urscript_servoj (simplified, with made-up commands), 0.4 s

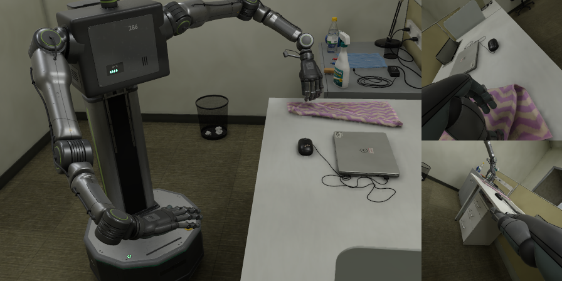R joints 47 17 39 71 -95 -99, 707 -188 751, -4 29 -96, -13 95 30, 32, tips 66 123 89, 31 166 121, 5 179 124, -20 166 123, -44 137 112. L joints -34 85 74 140 -47 -85, 308 794 812, -3 2 -100, -88 47 4, 41, tips 17 -26 148, 25 -85 149, 5 -84 149, -15 -85 145, -33 -88 130. Torso joints 709. Camera 1621 -595 1639, -74 47 -49, 57 82 -6
right: servoj([0.8254, 0.2983, 0.6738, 1.2365, -1.6556, -1.7255])
right: rq_move(185)
right: set_thumb([0.066, 0.123, 0.089])
right: set_index([0.031, 0.166, 0.121])
right: set_middle([0.005, 0.179, 0.124])
right: set_ring([-0.020, 0.166, 0.123])
right: set_little([-0.044, 0.137, 0.112])
left: servoj([-0.5883, 1.4792, 1.2851, 2.4418, -0.8227, -1.4803])
left: rq_move(163)
left: set_thumb([0.017, -0.026, 0.148])
left: set_index([0.025, -0.085, 0.149])
left: set_middle([0.005, -0.084, 0.149])
left: set_ring([-0.015, -0.085, 0.145])
left: set_little([-0.033, -0.088, 0.130])
set_torso([0.709])

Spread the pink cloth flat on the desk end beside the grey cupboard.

right: set_index([0.031, 0.167, 0.120])
right: set_middle([0.005, 0.179, 0.125])
right: set_ring([-0.020, 0.166, 0.122])
right: set_little([-0.044, 0.138, 0.111])
left: servoj([-0.7321, 1.5090, 1.4122, 2.5387, -0.5014, -1.2744])
left: rq_move(164)
left: set_thumb([0.018, -0.026, 0.148])
left: set_middle([0.005, -0.085, 0.149])
